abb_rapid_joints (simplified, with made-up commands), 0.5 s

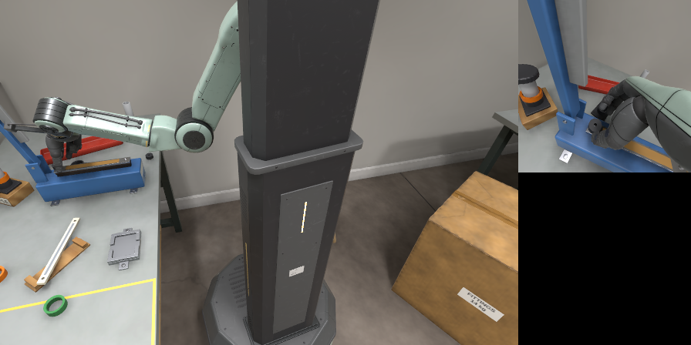R joints -77 22 86 -35 -87 85, 331 586 916, 3 30 -95, 99 -12 -1, 49, tips 20 19 149, 31 87 150, 8 87 150, -13 48 79. Torso joints 704. Base. Camera -605 271 1508, 72 -27 -65, -35 -94 0
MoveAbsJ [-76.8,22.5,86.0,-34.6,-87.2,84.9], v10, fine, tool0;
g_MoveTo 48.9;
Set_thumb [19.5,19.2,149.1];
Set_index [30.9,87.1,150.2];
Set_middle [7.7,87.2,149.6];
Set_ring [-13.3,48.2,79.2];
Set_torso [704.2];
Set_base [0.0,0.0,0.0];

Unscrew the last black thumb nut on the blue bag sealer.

MoveAbsJ [-74.2,24.5,82.6,-34.0,-84.8,83.6], v80, fine, tool0;
g_MoveTo 37.6;
Set_thumb [19.3,30.3,148.7];
Set_index [30.9,87.6,150.2];
Set_middle [7.6,88.1,149.6];
Set_ring [-13.3,48.2,79.3];
Set_base [0.1,0.0,-0.1];
